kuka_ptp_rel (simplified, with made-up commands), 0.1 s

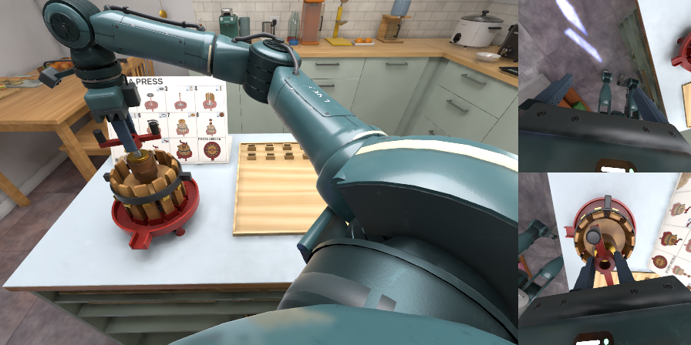R joints 99 32 -83 74 94 -103 -16, 550 -193 252, 0 0 -100, 85 -53 0, 34. L joints 133 48 -109 102 -60 98 -128, 413 225 341, 0 0 -100, 0 -100 0, 110. Torso joints 374. Base. Head -50 41. Camera 84 -64 510, 49 -58 -66, -76 -65 0

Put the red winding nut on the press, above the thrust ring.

R: PTP_REL {A1 -0.10, A2 0.15, A3 -0.01, A4 0.19, A5 -0.03, A6 0.08, A7 0.04}
R: GRIP(25.0)
